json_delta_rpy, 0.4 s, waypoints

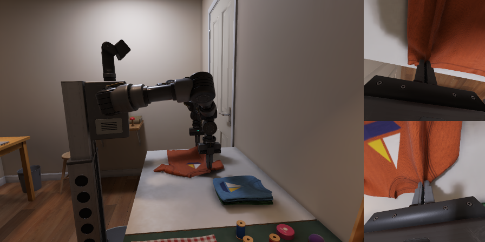R 527 -215 43, 0 0 -100, 99 -17 0, 4. L 587 153 44, 0 0 -100, -99 17 0, 4. Base. Camera 148 -1148 468, 24 95 -18, 97 -25 -2

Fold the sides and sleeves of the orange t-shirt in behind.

{"right": {"position": {"x": -14.5, "y": 1.9, "z": 36.1}, "rotation": {"roll": 0.2, "pitch": 1.3, "yaw": 0.0}, "grip": 0.03}, "left": {"position": {"x": -15.0, "y": 2.3, "z": 35.7}, "rotation": {"roll": 0.2, "pitch": 1.4, "yaw": -0.1}, "grip": 0.01}}
